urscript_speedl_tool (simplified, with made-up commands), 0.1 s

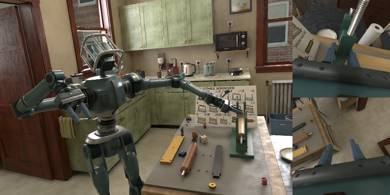R -276 267 877, 53 76 -37, -58 0 -82, 45. L 560 498 1440, 84 45 -32, -36 1 -93, 29. Base. Camera 655, -2 23 97, 100 10 0

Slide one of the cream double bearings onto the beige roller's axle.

right: speedl(in_tool([0.000, 0.000, 0.000, 0.00, 0.00, 0.00]), a=5)
right: rq_move(150)
left: speedl(in_tool([-0.015, 0.000, 0.008, 0.00, 0.00, 0.00]), a=5)
left: rq_move(193)
set_base([0.000, 0.000, 0.00])
